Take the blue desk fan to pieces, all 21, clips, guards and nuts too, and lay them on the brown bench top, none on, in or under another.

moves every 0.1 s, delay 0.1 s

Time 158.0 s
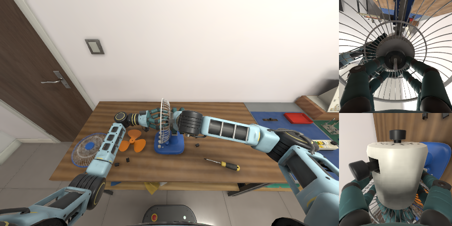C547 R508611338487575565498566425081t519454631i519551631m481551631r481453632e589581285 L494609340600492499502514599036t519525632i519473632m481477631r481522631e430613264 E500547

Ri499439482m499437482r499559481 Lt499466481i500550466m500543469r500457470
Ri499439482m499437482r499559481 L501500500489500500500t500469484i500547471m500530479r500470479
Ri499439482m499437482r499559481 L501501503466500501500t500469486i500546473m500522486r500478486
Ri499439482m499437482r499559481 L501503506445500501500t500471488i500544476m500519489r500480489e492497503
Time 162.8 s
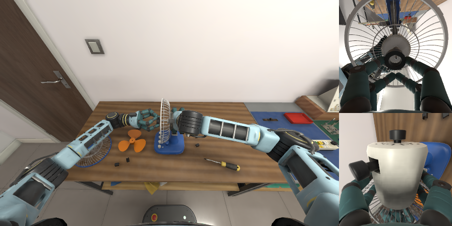C547 R508611338487575565498566425081t519454631i519551631m481551631r481453632e589580285 L482609339600494497502491600034t519524631i519474631m481494626r481506626e402596269 E500547

Ri499440482m499437482r499559481 L489525474549506528500i497527490
Ri499440482m499437482r499559481 L491528472552511530500i497527490e474481486
Ri499440482m499437482r499559481 L491528472553516530500i497527490
Ri499440482m499437482r499559481 L491528472551521531500t500484495i497526490
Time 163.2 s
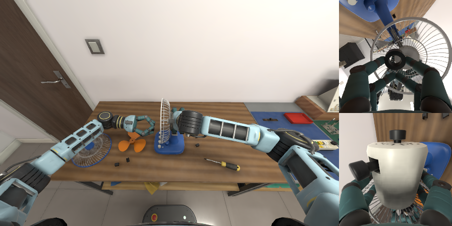C547 R508611338487575565498566425081t519454631i519551631m481551631r481453632e589580285 L477618331597524496516446583034t519524631i519474631m481494626r481506626e393592264 E500547

Ri499440482m499437482r499559481 L491529472549526531500i497526490
Ri499440482m499437482r499559481 L492529472546530531500i497527490
Ri499440482m499437482r499559481 L492529472543534531500t500483495i497527490r500495498
Ri499440482m499437482r499559481 L492529472540538531500i497527490m500505498
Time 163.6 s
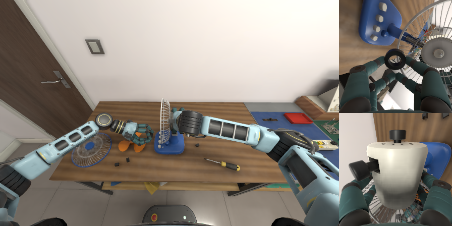C547 R508611338487575565498566425081t519454631i519551631m481551631r481453632e589581285 L473629323581558496556424532034t519524631i519474631m481494626r481506626e387586261 E500547

Ri499440482m499437482r499559481 L492529473536542531500i497527490
Ri499440482m499437482r499559481 L492529473532545531500i497527490m500504498r500496498
Ri499440482m499437482r499559481 L493529473528548531500t500484495i497526490
Ri499440482m499437482r499559481 L493529473523550531500i497526491m500503499r500497499
